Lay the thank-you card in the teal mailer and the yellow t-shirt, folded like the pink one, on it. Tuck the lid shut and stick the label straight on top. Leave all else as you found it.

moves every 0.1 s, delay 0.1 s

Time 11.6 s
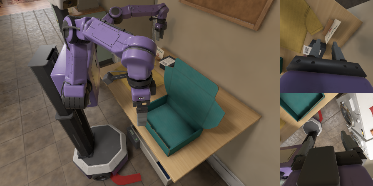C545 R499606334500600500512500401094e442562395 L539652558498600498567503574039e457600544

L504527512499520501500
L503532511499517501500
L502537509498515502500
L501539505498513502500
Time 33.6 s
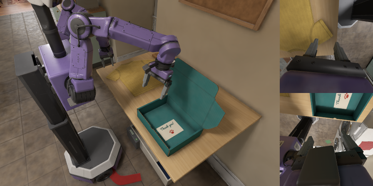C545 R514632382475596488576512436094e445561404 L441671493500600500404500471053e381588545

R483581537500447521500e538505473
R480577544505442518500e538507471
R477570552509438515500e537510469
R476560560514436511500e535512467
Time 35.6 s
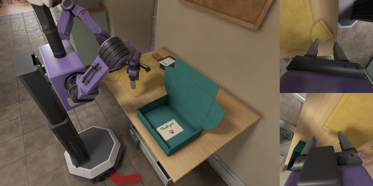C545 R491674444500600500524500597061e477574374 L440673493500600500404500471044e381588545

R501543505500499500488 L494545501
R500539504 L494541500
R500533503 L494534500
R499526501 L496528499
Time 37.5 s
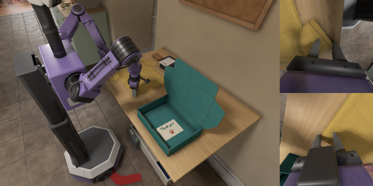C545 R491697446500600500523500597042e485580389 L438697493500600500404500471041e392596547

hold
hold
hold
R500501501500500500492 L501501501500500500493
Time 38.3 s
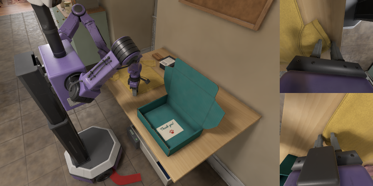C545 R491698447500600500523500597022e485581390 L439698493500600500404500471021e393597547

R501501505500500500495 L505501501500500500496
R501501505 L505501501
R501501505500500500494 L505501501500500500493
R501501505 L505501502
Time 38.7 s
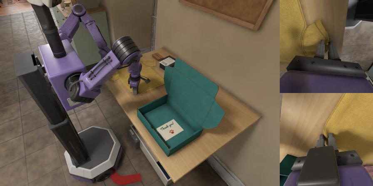C545 R491698448500600500523500597011e485581391 L440698493500600500404500471010e394597546

R502501505500500500495 L505501502500500500496
R502501506 L506501502
R502501506 L506501502
hold
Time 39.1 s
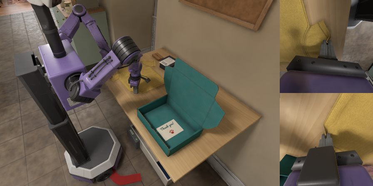C545 R492698450500600500523500597004e486582392 L441698494500600500404500471004e394597546

hold
R500501501500500500496
R500501501
hold
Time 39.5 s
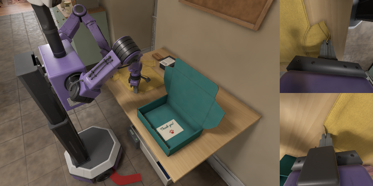C545 R492698450500600500523500597004e486582393 L442698494500600500404500471004e395597546

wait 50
R501499501500503501500 L502496502
R501496501500506501500 L504491503500499500500
R502494501500509500500 L506486504500498500500
R502493501500510500500e497497498 L507484504500497500500
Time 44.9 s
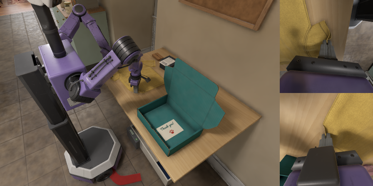C545 R492697451500600500526500597004e486582393 L443696494500600500404500471004e394597546

R502493501499511500500 L508483505499497501500
R503493502499512501500 L510483506499496502500
R504493502498514502500 L512481507498495503500
R504494503497516503500 L515480509498495504500
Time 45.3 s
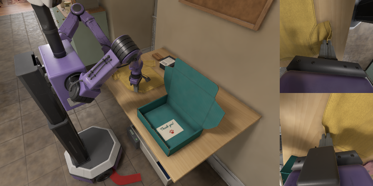C545 R493695451499600499537501593004e485581393 L445691496499600499406499467004e392596546

R504494503497517504500 L516480510498494504500
R505495503497518504500 L517480511498494504500
R505495503497518504500 L518481511498494505500
R506496503496518504500 L519482511497494505500
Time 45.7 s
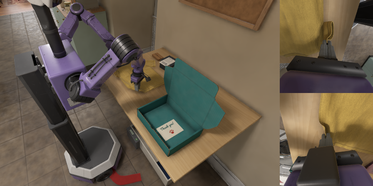C545 R494693452495600497553505584004e484581394 L450685499495600497408494461004e392595546

R506496503495518504500 L520484512497494506500
R506497504495518504500 L520486512497494506500
R505497504495518504500 L521488513497494506500
R505498504495518504500 L521490513497494506500
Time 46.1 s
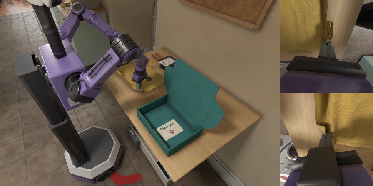C545 R496692453490599493568512572004e484581396 L456680503489599493411487456004e394594545

R505498504494518504500 L521492513498494506500
R506498504494518503500 L521494513498494506500
R506499504494518503500 L520497512498494507500
R506500503493517503500 L520499512497494507500
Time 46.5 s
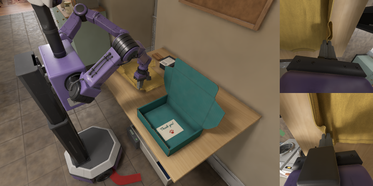C545 R498691454484598490580519557004e484582400 L463677507483598490415480451004e399595543

R506500503493517503500 L519503512497494507500
R506500503493517503500 L519505512497494507500
R505501503493517503500 L519508512497494508500
R505501503492517503500 L518509511498494508500
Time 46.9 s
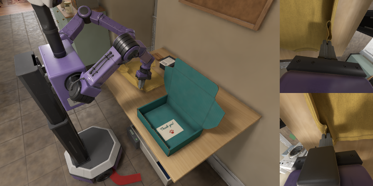C545 R499691455479597486588525540004e485584403 L469678510476596485421472446004e405598540

R505502503492517503500 L518511511498494508500
R505502503492517503500 L518511511498494508500
R504502503492517503500 L518512511498495507500
R504501503492517502500 L517512510498495507500
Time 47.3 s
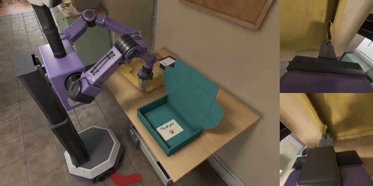C545 R501692456473595482593531521004e485587408 L475681514468593481427463442004e412603537

R504502503492516502500 L516513510498495507500
R505502503492515502500 L516514510498495507500
R504502503491515502500 L515515510498495507500
R504502503491514502500 L515516509499495507500
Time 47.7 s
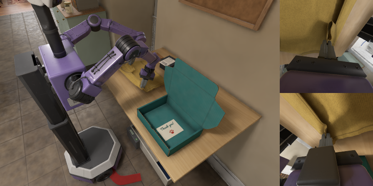C545 R502693457467592479594534502004e485590412 L480685517462590477433457439004e420609533

R504502502491514501500 L514517509499496507500
R504502502491514501500 L514516509499496507500
R504502502491514501500 L514516509499496507500
R503502502492514501500 L514515508499496506500
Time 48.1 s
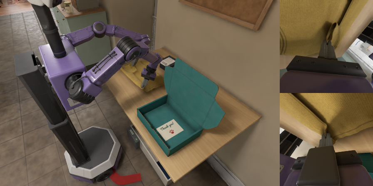C545 R504693458463590476593535485004e486593415 L484690520457586474440451437004e427618526

R502502502494510501500 L511511505499497504500
R501501501
hold
hold
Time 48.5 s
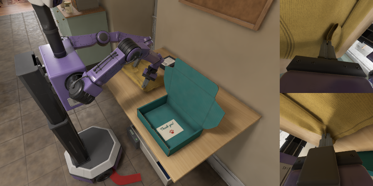C545 R504694458459588474590534473004e486596418 L488694522453584472444447436004e433630517

hold
hold
R503498501500500500512 L502499501501500499512
R506496502501500499520 L504496503502500497519
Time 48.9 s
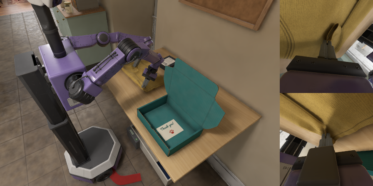C545 R504694458459587474590534473004e486596418 L488694522454584472444447436004e434631516

R509494504502500497500 L508493506504500494500
R512492506503500495505 L510491507505500491506
R515490507504500494500 L512489509506499490500
R517488507505500492505 L513487508507500489504
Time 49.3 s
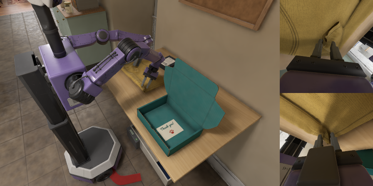C545 R507692460462589476591532473029e486596418 L490692524459588475441454434029e433628518

R520483508507500489500 L514483510508500487500
R523479510509500486504 L515478510509500485505
R526474511510500483500 L516474511510500483500
R527471512511500482505 L517471512511500482504
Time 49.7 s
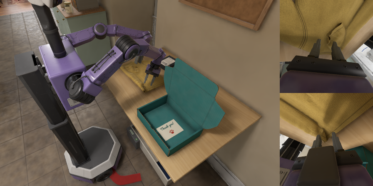C545 R514687462472595483594523475038e484592416 L494687527471594483436468430038e429619523

R528470512511500482500 L517470512511500482500
R527471512511500482500 L517471511510500483500e482469510
R520479509508500487500 L512478508507500487500
hold
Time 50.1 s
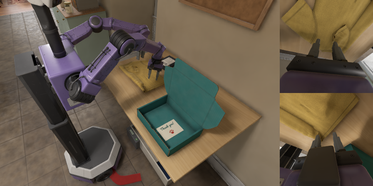C545 R522678466491599494597508477043e480584413 L499678530489599494432488428042e424609528

hold
R502498501501500499500
L501500500
hold
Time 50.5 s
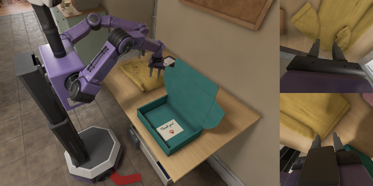C545 R524676467495600497597504477043e478582412 L501676531494600496431493428042e421605529

B501500500
B510500500
B524500500
R502502502 B539500499
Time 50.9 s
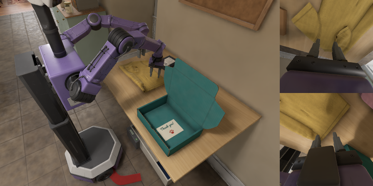C545 R525675468496600498597503478043e479582413 L502675532495600496432494427042e422606530

B545500498
B542500498
B530500498
hold
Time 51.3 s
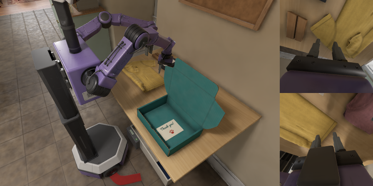C545 R542677479495600497597504478043e494582422 L518677543493600496432492427042e436606539

hold
hold
hold
hold
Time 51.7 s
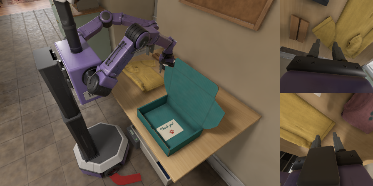C545 R541675477496600498597504477043e496581423 L518675541494600496431494428042e440605540

hold
hold
hold
hold
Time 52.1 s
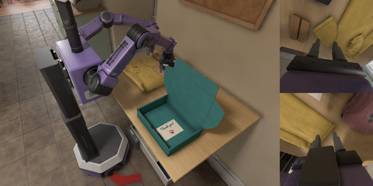C545 R543676479495600497597504477043e496582423 L519676543494600496432493427042e439606540

hold
L501501501
hold
hold
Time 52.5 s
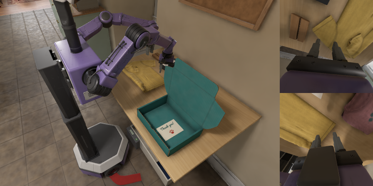C545 R542676479495600497597504477043e496582423 L519676543494600496432493427042e439606540

hold
R504510499501500499497 L508510504501500498497
R509523500501500497500 L517522508502500497500
R513533500502500496495 L524533512503500495497
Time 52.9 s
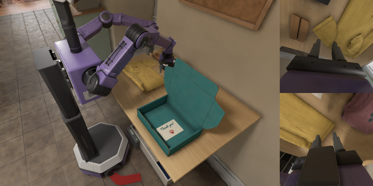C545 R542677478496600498597503477040e496582423 L519677543495600496431494427039e440606540

R514536500502501496500 L526537513503500495500
R511534500502501497500 L520534510503500496500
R507529500 L513530507
R504526500 L507526503
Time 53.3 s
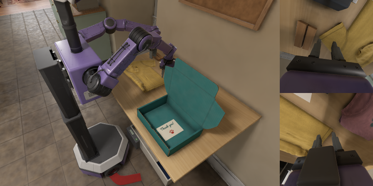C545 R546688479499600499597500477036e499586426 L527688547499600499431499427036e445615537

R502524500 L503524502
R501520500 L502520501
R500515500 L501515500
R500511500 L500511500
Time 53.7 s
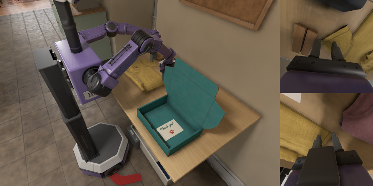C545 R547695479500600500597500477036e501591428 L528695547500600500431500427036e447621536

R499509500 L499508500
L499506500
R500503500
hold
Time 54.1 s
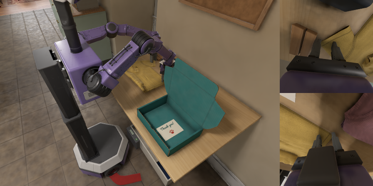C545 R547698479500600500597500477036e502592428 L528698547500600500431500427036e447623536

hold
R499501500500500500492 L499501499500500500492
R497501501500500500490 L498501498500500500490
R496501501500500500494 L498500497500500500495
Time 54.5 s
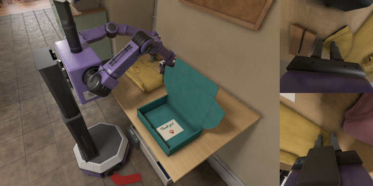C545 R547698479500600500597500477027e502592428 L528698547500600500431500427026e447623536

R495501501500500500490 L497501497500500500490
R495501501 L497501496
R495501501500500500494 L497501496500500500495
R495501501 L497500496
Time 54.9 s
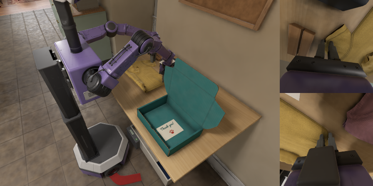C545 R545698479500600500597500477011e502592429 L527698546500600500431500427011e446622537

R495501501500500500496 L497500497500500500495
R495501501 L497501497
R495501501 L496501496500500500503
hold
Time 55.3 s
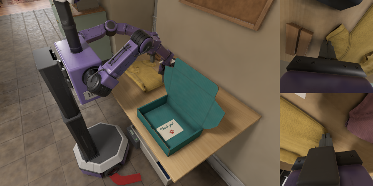C545 R544698479500600500597500476003e501591429 L526698545500600500431500427005e445620538

hold
hold
R500501500500500500495 L500501500500500500495
hold
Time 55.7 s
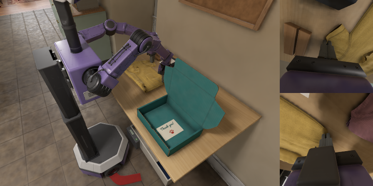C545 R543698479500600500597500476003e501591429 L525698544500600500431500427005e445619539

hold
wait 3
Re504502496
Re509504490
R500501500e514506484
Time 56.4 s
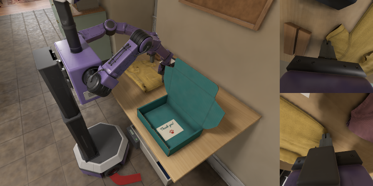C545 R543698479500600500597500476002e501591429 L525698544500600500431500427003e445619539

Re517508481
R499499500500498500500e515506482 L499497499500501500500
R499496500500495500500 L497492498
R498494499500493500500 L495488497500502500500
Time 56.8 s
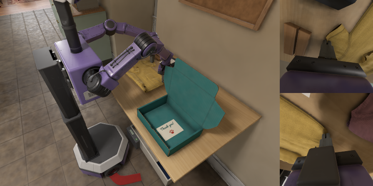C545 R543698479500600500597500477002e505592424 L525697544500600500431500428003e445619539

R498492498500491500500 L493484496500502500500
R497491498500490500500 L491483495500503500500
R496492497500489500500 L490482494501503499500
R496493497500488500500 L488481492501504498500
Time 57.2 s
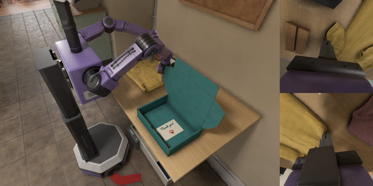C545 R542695479500600500599500486002e506592421 L523693543500600500429500429003e443615540

R495493497500485500500 L485480491502505497500
R494493497500484500500 L483478489502505497500
R493493496500483500500 L481478489502506497500
R493494495500483500500 L481479488502506497500
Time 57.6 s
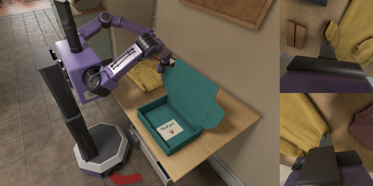C545 R541693478500600500600500502002e506590419 L519687540504600502426504433003e437608544

R494494495500482500500 L480480488503506496500e478474508
R493495496500482500500 L480482487503506496500
R493496496500481500500 L479484487503506496500
R493496495500481500500 L478486487503506497500
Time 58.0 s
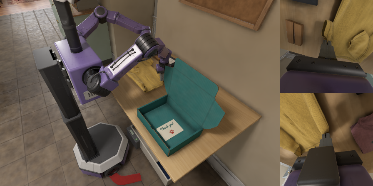C545 R539692477500600500598500520002e507589415 L513681537508600505422509438003e430600547

R492497495500481500500 L477488486503506497500
R492497495500481500500 L477490486503506497500
R492498495500481500500 L477491485503506496500
R492498495500481500500 L477493486504506496500
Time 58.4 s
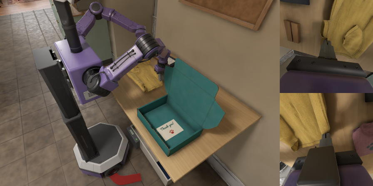C545 R536691475500600500592500540002e507588412 L506677532512599508419514444003e424594549

R492499495500481499500e503500489 L477495486504506496500
R492499495501482497500e501498489 L477499486504506496500
R493500495502482495500e499496489 L477503486504506496500
R493501495502483493500e497493489 L477506485504506496500
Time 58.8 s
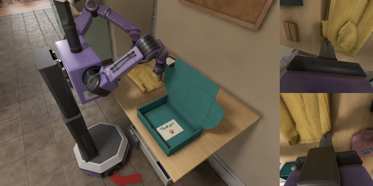C545 R534690474502600501582498557002e508588409 L499676528517598511416521450003e417590550

R493501496502482493500 L478508486504507496500
R492501496503483492500 L478509486504507497500
R493502496503483492500 L478511486504507497500
R493503495503483492500 L478512486504506497500
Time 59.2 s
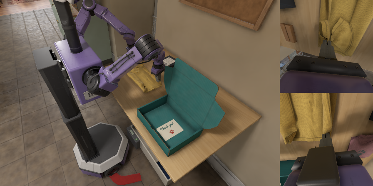C545 R532691472509599505569490571002e507586406 L492678524522597514414526457003e413588551

R493503496503484491500 L479513487504506497500
R493503496503485490500 L481513488504506497500
R494502497503486489500 L482514489504505497500e499494496
R495503497503487489500 L483515489504505497500
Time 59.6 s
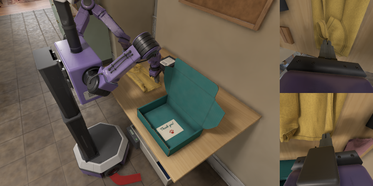C545 R530692471518598510555482582002e505583404 L485682520526595516412531463003e411587551

R495503497503488488500 L483516490503505498500
R495503497503488488500 L484516490503505498500
R495503497503488487500e482486512 L484516491503505498500
R495502497503488487500e484488511 L484516490503505498500
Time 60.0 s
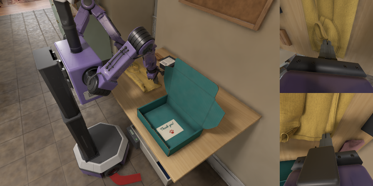C545 R529693470528594516541473587002e500579406 L480687517530594519411534469003e412586550

R495503497503488487500 L484517490504505498500
R496502498503490490500 L487514491503504498500
hold
hold
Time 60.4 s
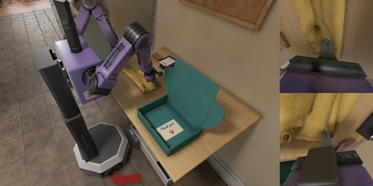C545 R527693469538590523526466590002e496575410 L476692514533592520411537475003e414586549

R500500500
hold
hold
hold
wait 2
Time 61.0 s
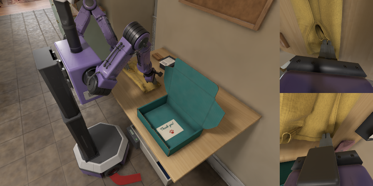C545 R527693469539589524524465590002e495575410 L475692514533592520411538475003e414586549

hold
R497499497499500500510 L497499498499500502510
R495499493498500502512 L493498496498500504511
R492498489497500505500 L488497493496500507500
R490496486495500508507 L485495491494500510507
R489492486494501511500 L484491491493500512500
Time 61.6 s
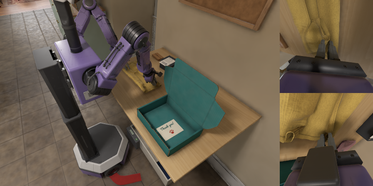C545 R526693468537590523525467591014e494574409 L474692513530593519410534475014e414586549

R487487487493502513508 L484486492492500512508
R486481490492504515500 L486481495492500512500
R485476492492506516504 L488476499492500512504
R483471498493509515500 L491474504493500510500
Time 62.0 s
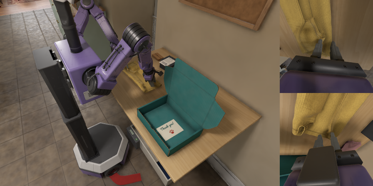C545 R523690464527595516530476592029e496574402 L469688510519598512406521472029e409586551

R482469503494513514503 L494474508494500509503
R482467508495516513500 L497474511495500508500
R482467509495517512504 L498475513496500507504
R482467510495518512500 L499475514496500507500
